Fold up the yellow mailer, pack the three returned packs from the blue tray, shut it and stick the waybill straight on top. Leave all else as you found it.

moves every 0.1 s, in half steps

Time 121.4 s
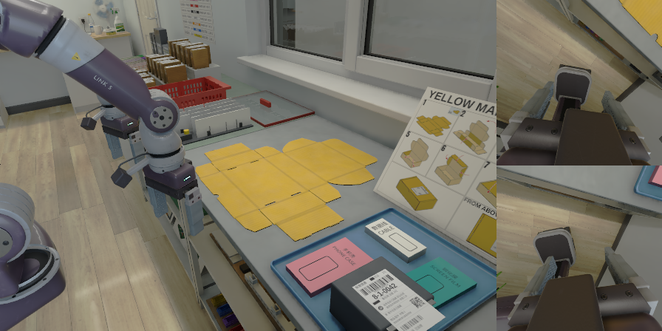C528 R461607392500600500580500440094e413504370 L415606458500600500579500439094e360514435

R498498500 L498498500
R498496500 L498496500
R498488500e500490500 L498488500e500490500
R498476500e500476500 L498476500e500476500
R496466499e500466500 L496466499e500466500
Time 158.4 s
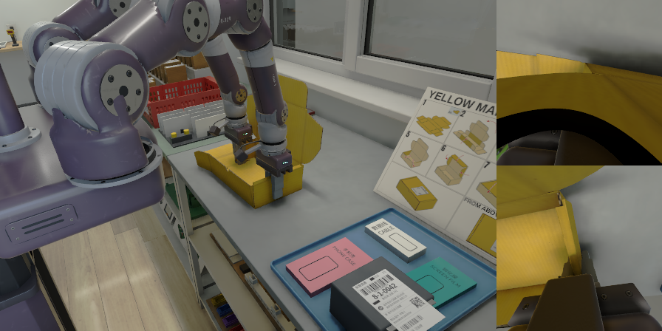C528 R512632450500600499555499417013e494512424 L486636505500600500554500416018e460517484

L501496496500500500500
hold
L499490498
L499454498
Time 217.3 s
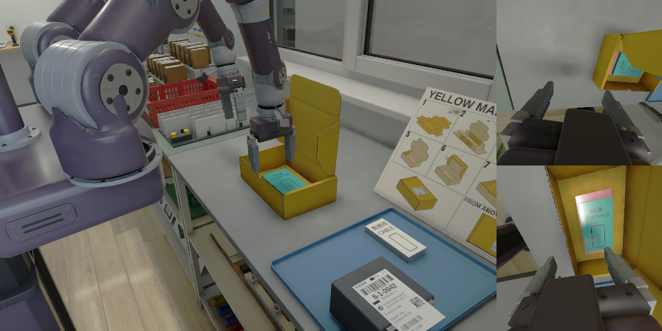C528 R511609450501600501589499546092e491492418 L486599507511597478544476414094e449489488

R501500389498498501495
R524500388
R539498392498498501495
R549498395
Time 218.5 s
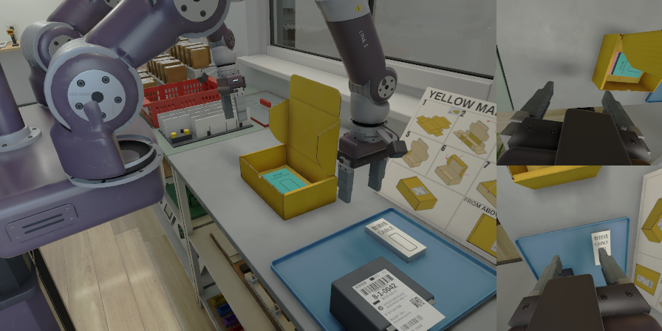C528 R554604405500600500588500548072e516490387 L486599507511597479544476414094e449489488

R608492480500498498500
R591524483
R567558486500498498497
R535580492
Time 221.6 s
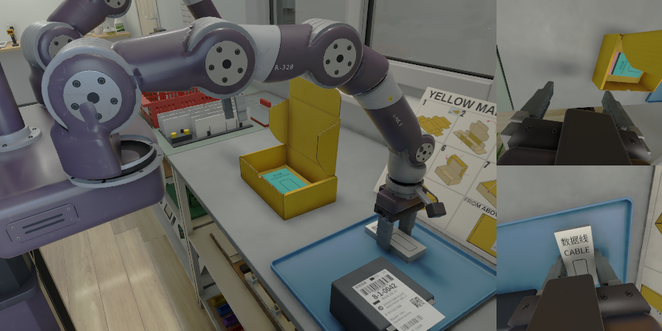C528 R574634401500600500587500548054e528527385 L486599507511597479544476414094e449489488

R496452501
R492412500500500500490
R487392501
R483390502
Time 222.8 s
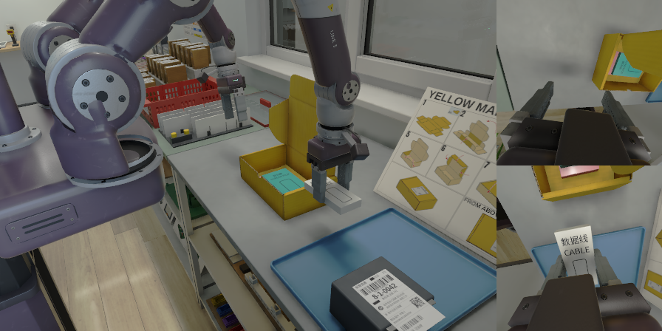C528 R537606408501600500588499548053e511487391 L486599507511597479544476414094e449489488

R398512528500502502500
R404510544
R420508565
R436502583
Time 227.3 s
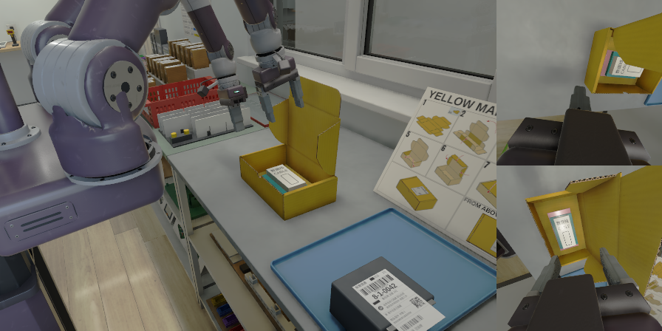C528 R521579463524597507587476543076e481476412 L488605498517596479543474413000e452490484

R537404517508502467500 L518544426502500482500
R559430529508502469500 L514540435504500484500
R577476538508502467500 L508532461502500490500e514524485
R584520542508502467500 L504526484e514520501
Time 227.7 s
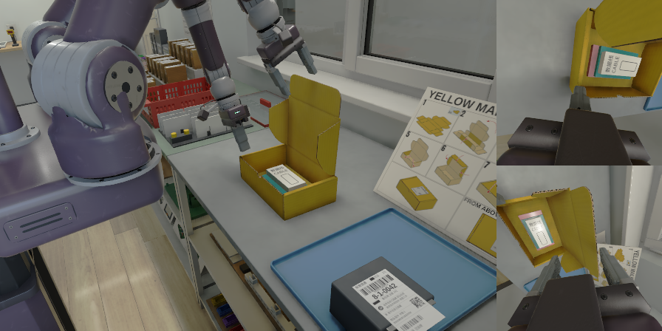C528 R533562469549587512578451540076e479473411 L492615483528594482540472413000e456496479

R577554540506502477500 L501520496
R562566532506502485480 L499516496
R547550520509502480500
R532526512516500471460
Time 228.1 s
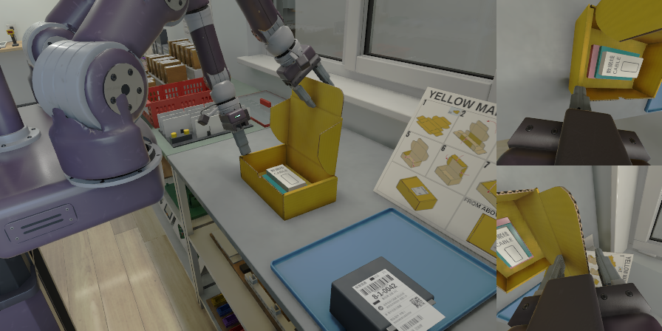C528 R546573475559580514572440537060e485487419 L493617483529594481539471413000e457497480

R522516510519496466478 L497512497
R517528506521494466490
R518536509522494468481
R518532509522492468490
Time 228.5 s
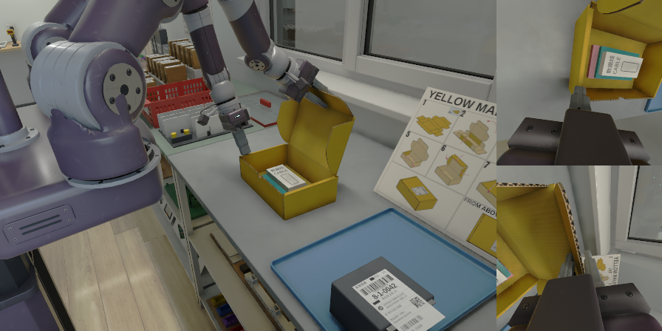C528 R551578478577558527552419527020e484494420 L493617483529594481539471413000e457497480

R515520508522490468494
R509514504522492470494
R506508501516494479500
R499502498504498493521
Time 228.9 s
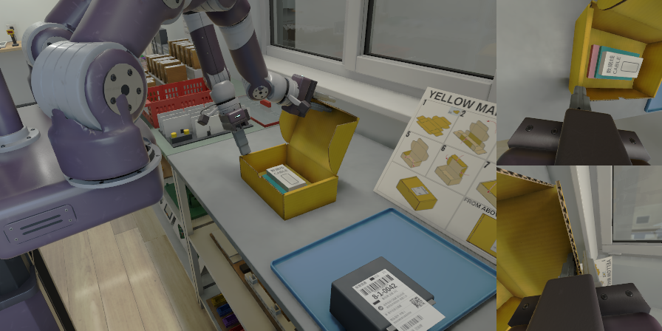C528 R553580479584538538534408518016e485503421 L493617483529594481539470413000e457497480

R481494487493502511500
R456484477484506523519
R440470468478508530500
R436454466478508532516
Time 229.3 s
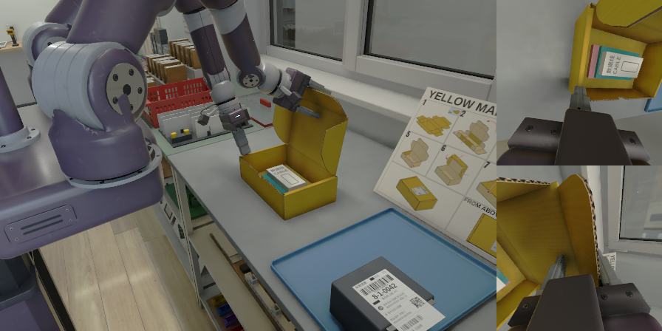C528 R545577475579553531547415525056e481492419 L493617483529594481539471413000e457497480

R444438469478508532500
R456426477478508532508
R474430487480504532500
R493442496482502533500
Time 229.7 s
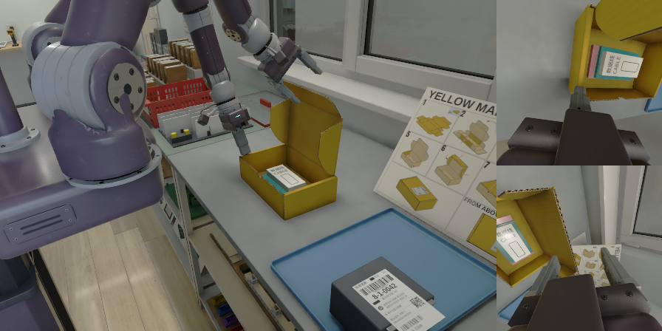C528 R536563470566573518565432534080e476476412 L493617483529594481539471413000e457497480

R511458505484502533500
R519472513486500532500
R512486509493498521500
R503494503
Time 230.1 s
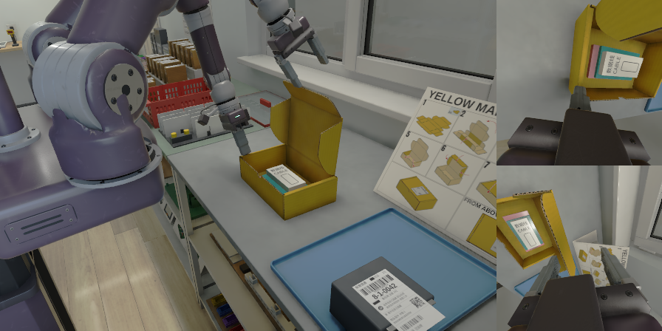C528 R538557472549586510577451540080e480476412 L493617483529594481539471413000e457497480

hold
R498498500500500500500
hold
hold
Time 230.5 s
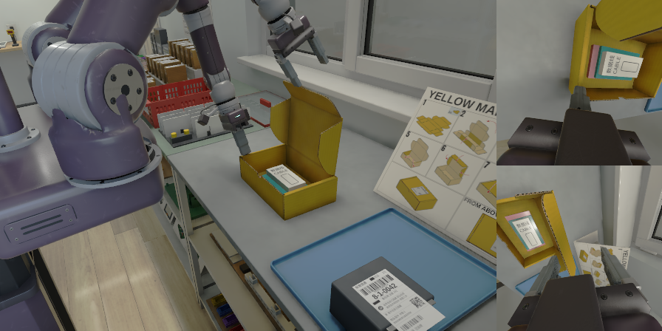C528 R538557472549587510578451540080e481476412 L493617483529594481539471413000e457497480

R524498510499500504500
R542500521498498508500
R533516516499498512500
R509528504499498514500
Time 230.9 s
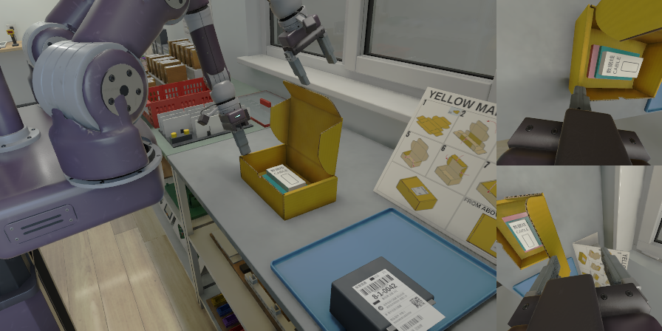C528 R544558475544589509580456541080e485481414 L493617483529594481539471413000e457497480

R482528489499498512500
R458524477499498512500
R447520472499498512500
R450522471499498512500
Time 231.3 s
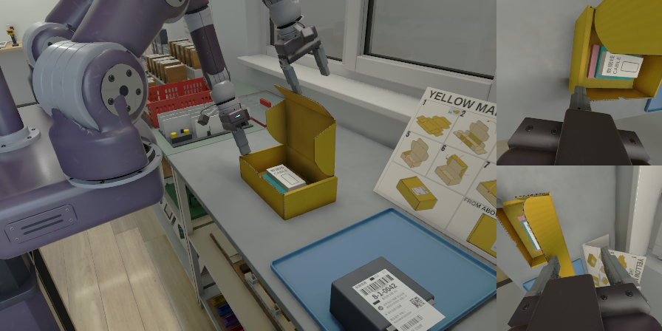C528 R539563472536593509583463543080e485479413 L493617483529594481539471413000e457497480

R453530474499498512500
R457538475499498514500
R456544477499498514500
R458546477497500514500
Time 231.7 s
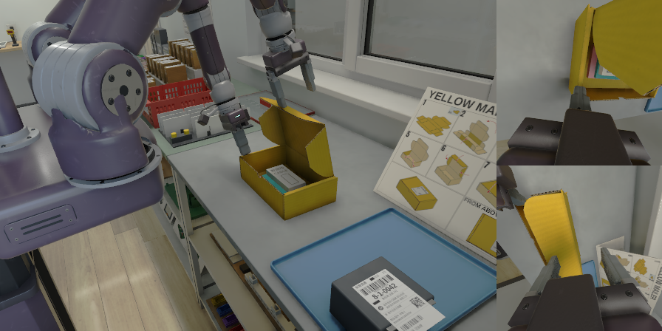C528 R528572466526596510585472544080e483477412 L493617483529594481539471413000e457497480

R471552483496498516500
R486558490498498518491
R499556498496500517500
R508546502495500513500
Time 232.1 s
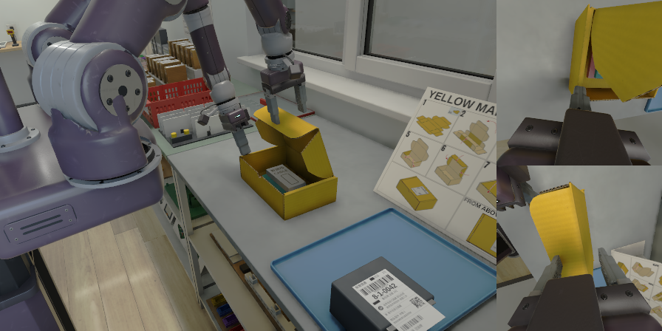C528 R523583464514599507588484545071e487483414 L493617483529594481539471413000e457497480

R508528502
hold
hold
hold
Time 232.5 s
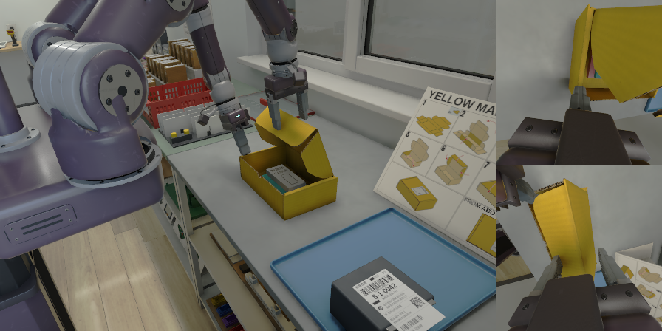C528 R524586465511599506588488545071e489486416 L493617483529594481539471413000e457497480

hold
hold
R484512490498500501485
R467524482
R466536479
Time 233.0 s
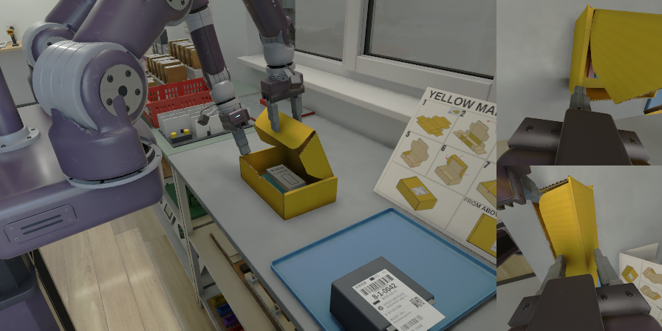C528 R521589463509599505589489545056e488486416 L493617483529594481539471413000e457497480

R469542482500498500500
R473550485
R478552488
R486552490500500498500
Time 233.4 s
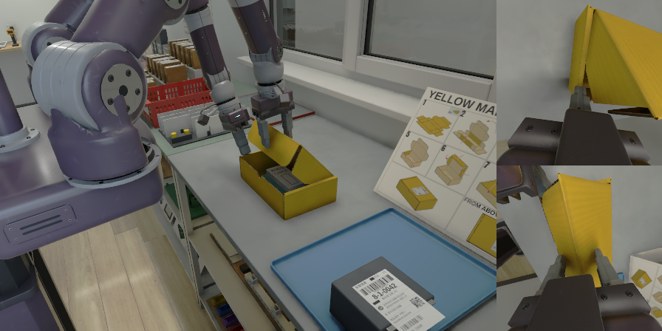C528 R514598460509599505588489546057e487489418 L493617483529594481539471413000e457497480

R493548494501500496500
R499542498503500495500
R500538498504500493508
R500534498504500493500
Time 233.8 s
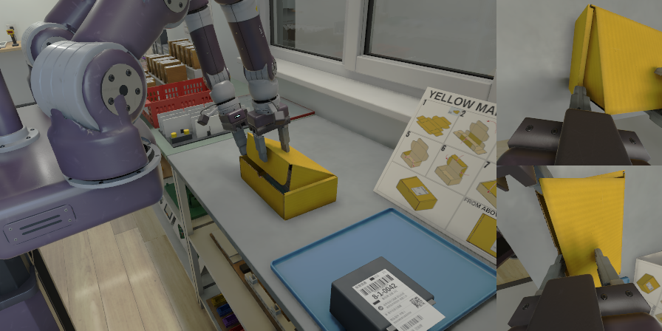C528 R513607459513599507588485546066e486493420 L493617483529594481539471413000e457497480

R500528498503500495500
R500516500
R502508500
hold
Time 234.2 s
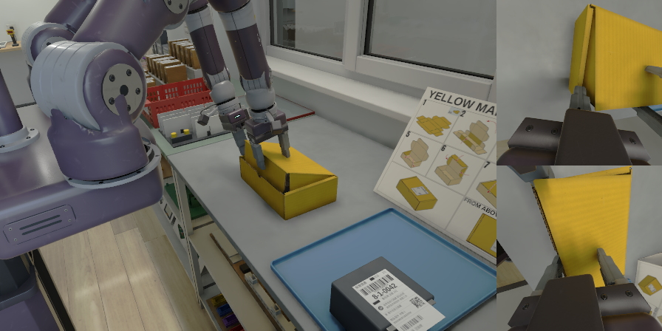C528 R512611458516598508587482546067e486495421 L493617483529594481539471413000e457497480

hold
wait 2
R495514497498502508514
R487524493494500515527
R484526490494500517500
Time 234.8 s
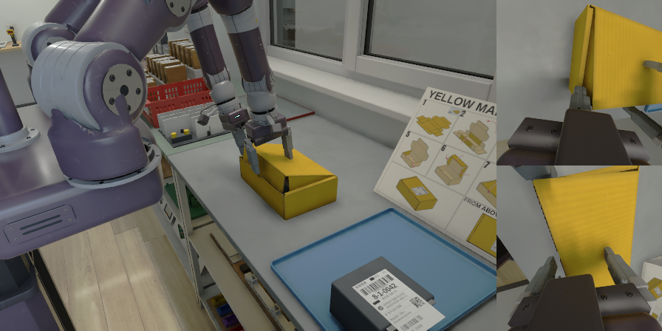C528 R511613458511599506588488546094e487497422 L493617483529594481539471413000e457497480

R484520490494500515500 L499512496
R487518493493500511500
R491518494492500508500
R493518496494500509500
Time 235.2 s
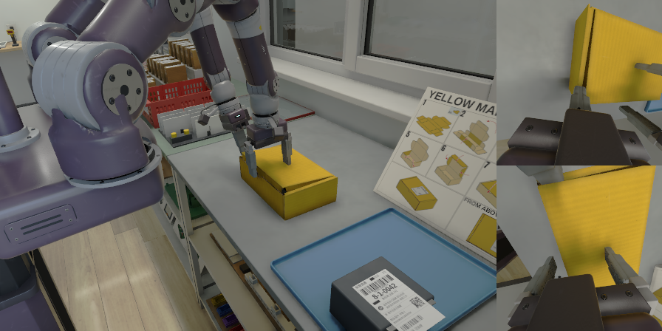C528 R510616457505600503589495546094e489500423 L493617483528594482540471413000e457497480

R493520496493500511500 L499506498
L498476501499502506500
R495504495 L496442509500502510500
R499462487501500502500 L489432534500500510500
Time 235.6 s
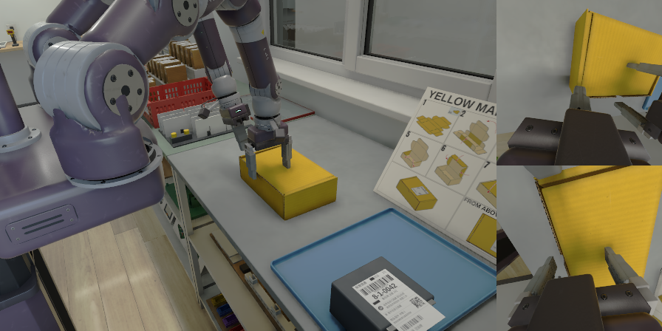C528 R509618457501600500589499546094e489502423 L492614484526595481540471413000e456492479

R505426472504500499500 L479442559497500512540
R514432444510498494500 L474458572497500514540
R522462413515498489500 L473468576499500514540
R528482398516498484500 L476474572499500512540
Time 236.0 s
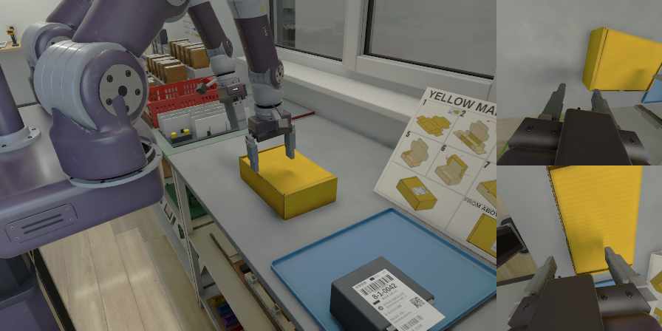C528 R512606446505600508588492546094e490488414 L488602498517596479543473414052e450488485

R530490396517498482494 L480478563501498513540
R525494409515498483500e512484437 L487486536500498508515e497508512
R520494420510500484500e501494438 L493494513501500504500e501504504
R521494425506500483492e507496448
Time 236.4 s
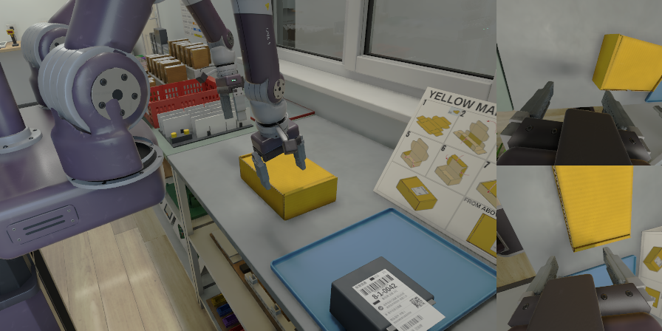C528 R517605427517597519586476545088e492483401 L485599507511597478545475414094e448489488

R526494414507500479500e518496453
R529496402508502475492e524500446
R530494396505504470500e523508442 Le502504499
R529494392502506467492
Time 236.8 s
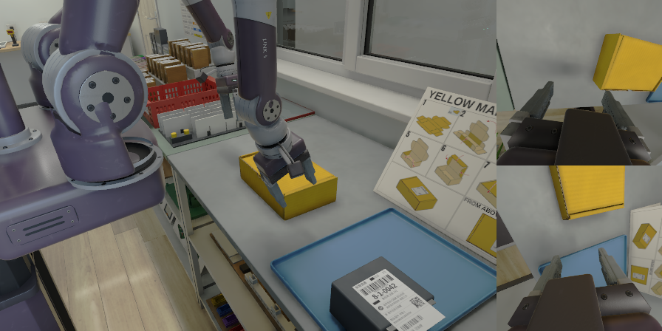C528 R523604407534591524581459543072e497483389 L485599507511597478545476414094e448489488

R529494392505504470500
R529496394509500473492
R531496394512500476500
R531494394512500476492
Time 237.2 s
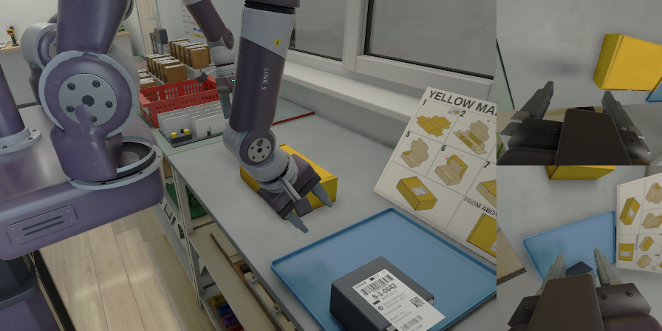C528 R529603384551581529571442539056e505488368 L485599507511597478545476414094e448489488

R529494394512502476500
R528494396512502476492
R528494398512500476500
R528494396512500476496
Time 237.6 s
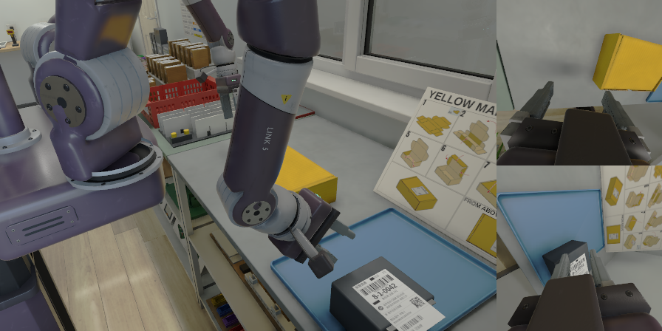C528 R535602365562570535561429533040e505494337 L485599507511597479545476414094e448489488

R530494396512500476500
R528496396512500476500
R528496398512500476500
R528500404512502476500
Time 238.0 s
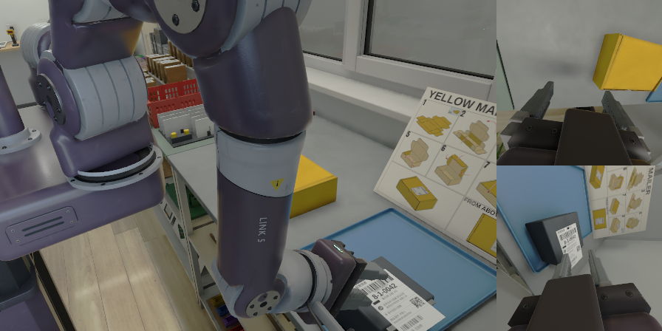C528 R541601342573554542548416527036e498502315 L485599507511597479545476414094e448489488

R534516430512502476500
R538532462512500478500
R528526488508500485500
hold
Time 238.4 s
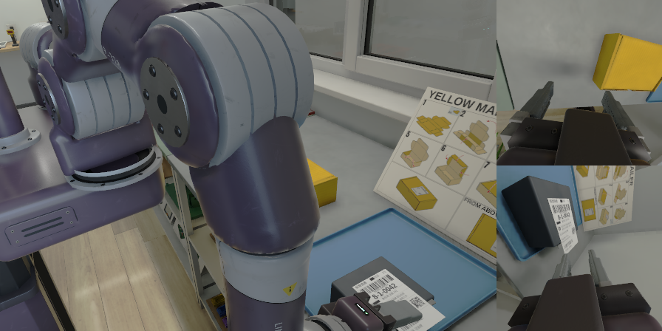C528 R549606329580537547533407518036e498516306 L485599507511597479545476414094e448489488

R498498501
hold
hold
hold
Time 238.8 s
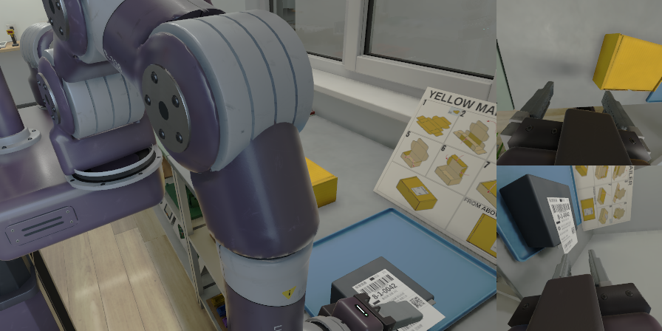C528 R549606329581537546532407518036e497517306 L485599507511597479545476414094e448489488

hold
R497498503
hold
hold
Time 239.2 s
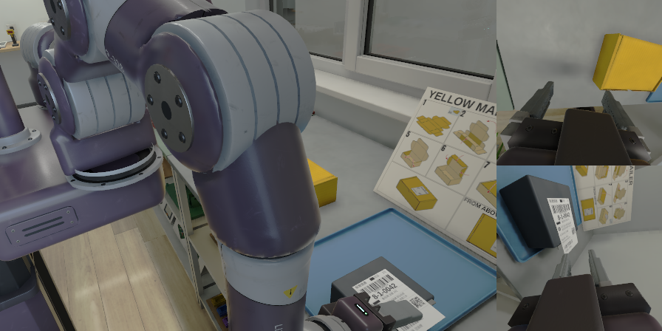C528 R549606329581537546532407518036e498517307 L485599507511597479545476414094e448489488

hold
R503530503504502491500
R510556509509502480500
R528546521509500480500
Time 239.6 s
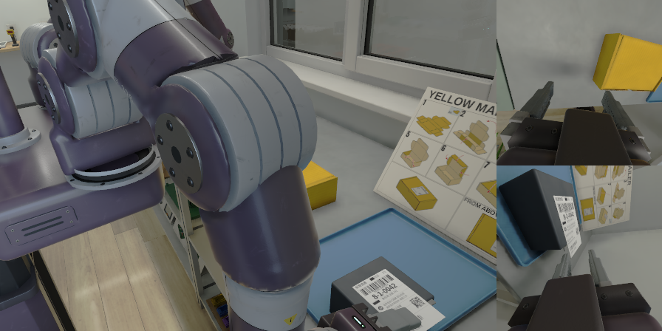C528 R550612330583530547526405515036e498527306 L485599507511597479545476414094e448489488

R544518530504500483494
R532492522497500487500
R508476510493498488486
R495476505488496489500
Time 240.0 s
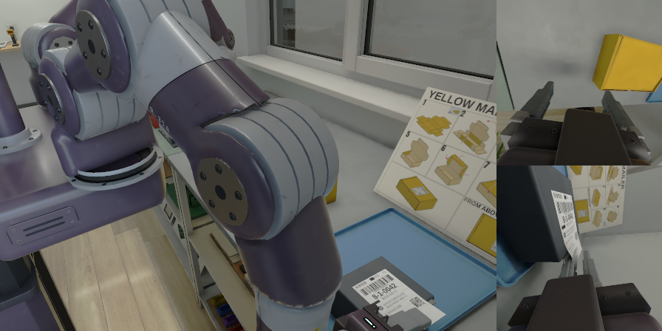C528 R557613334585521548516402516016e502532310 L485599507511597479545476414094e448489488

R493486504486496490484
R496496501487498493500
R495504505493498496500
R498498501494498499500
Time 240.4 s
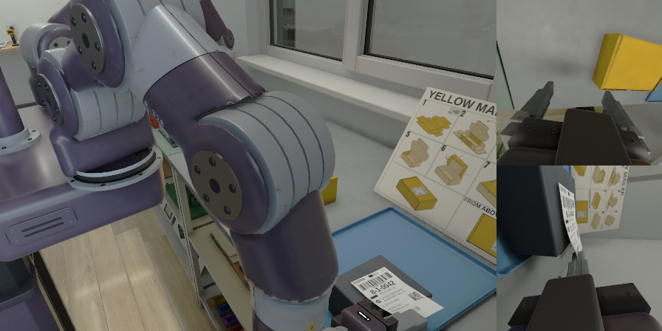C528 R556612334586521547510404524000e502531310 L485599507511597479545476414094e448489488

R495486503
R492448506500500502500
R490412514500496502500
R483412543497484503500
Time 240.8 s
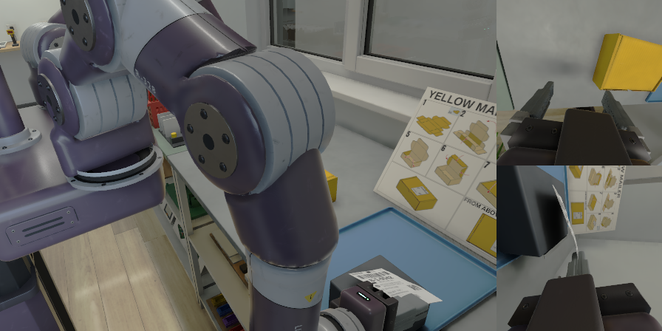C528 R555602336585523548511404526000e502520311 L485599507511597479545476414094e448489488

R475436574497472505500
R470464596498468508500
R466488603498466508500
R464496604496466507500
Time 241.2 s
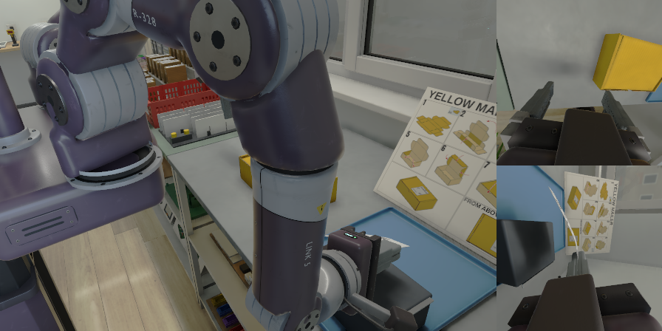C528 R551594352574528561511405531000e504509319 L485599507511597479545476414094e448489488

R464498604496466507500
R463498606496466507500
R463498606496464507500
R463498606496466509500
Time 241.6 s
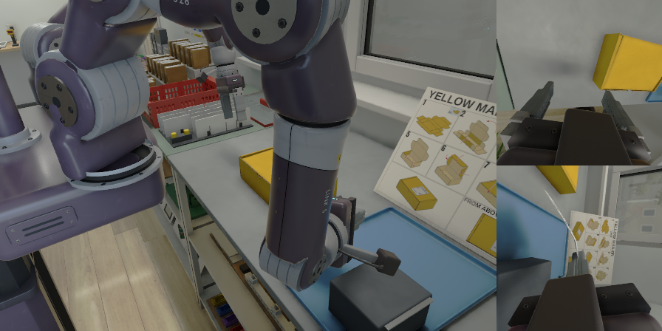C528 R543594377552535578507407537000e510505332 L485599507511597479545476414094e448489488

R463500606496466509500e530486578
R463500606496466507500e530490580 Le501498502
R463500606498466508500
R463500606498466508500
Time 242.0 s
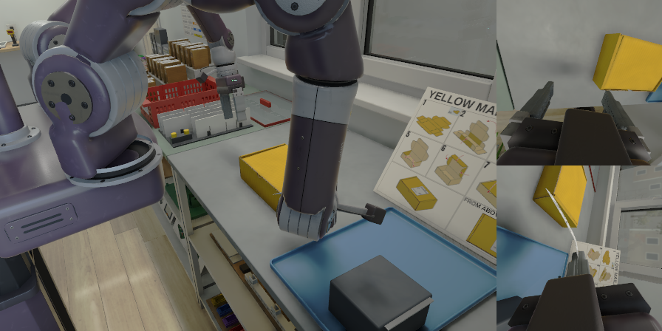C528 R536594400530540587504409541000e515503349 L485599507511597479545476414094e449489488

R464498604499466504500 L503498495498500500473
R464498604501466504500 L531506477495500497500
R464498604501466504500 L561512455491500494464
R466500605501464504500 L576516445489500493500
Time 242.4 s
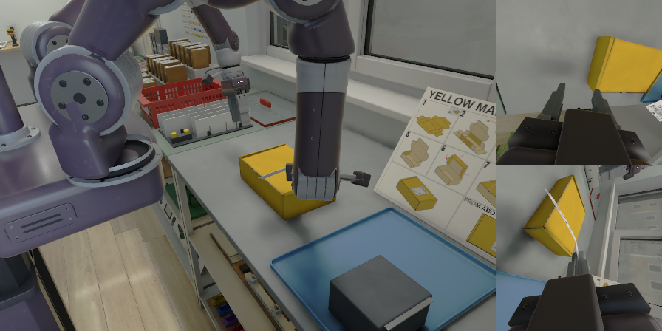C528 R528594423506541591497409541000e516502368 L492600503513596475544472415041e452491486

R468502603501466504500 L576516443487500493473
R480504606501466502500 L576516443487498493500
R494510608501466502500 L574514444487498493486
R514520600501466504500 L568514449487500493500
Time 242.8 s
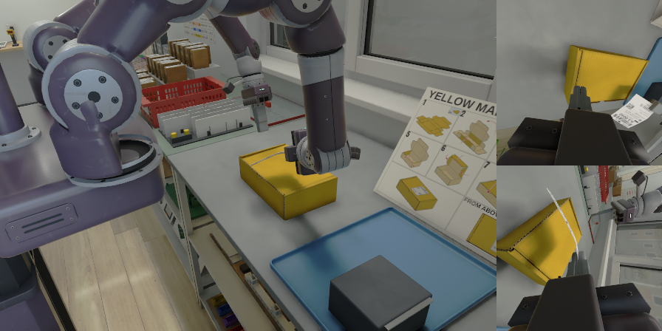C528 R525596446482541590489409539000e516507385 L508604491516593467543463418000e461499482

R530526594501466504500 L563512454488500491500
R536526587501468502500 L553510460488498491500
R532522572501470502500 L541508467489498493500
R518512542500482502500 L521504481493500494500
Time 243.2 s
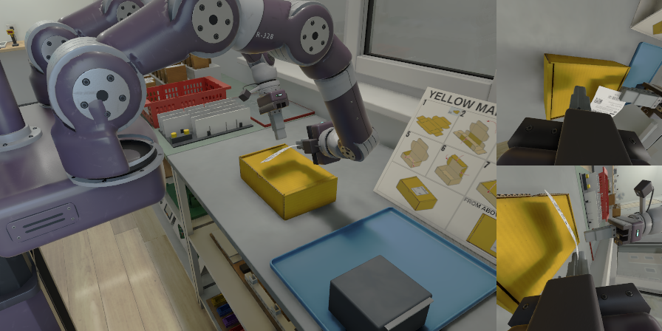C528 R531601464459539582483408535000e519524395 L520607482521589460542455421000e466507479

R507504514
L499496498
hold
hold
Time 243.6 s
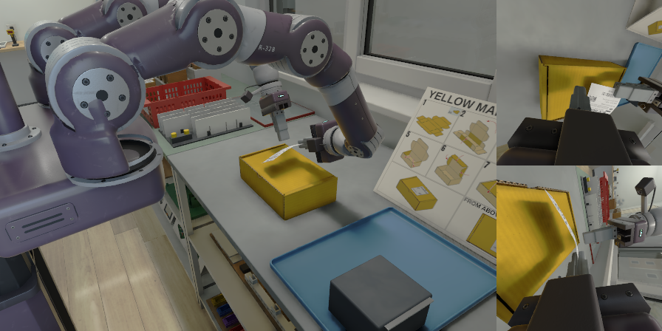C528 R532602466457539581482408535000e519526396 L521607482522588459541453422000e466507479

hold
R500520506500494498500 L506506483
R503540511500490498500 L515514465
R502544507500492500500 L522524452
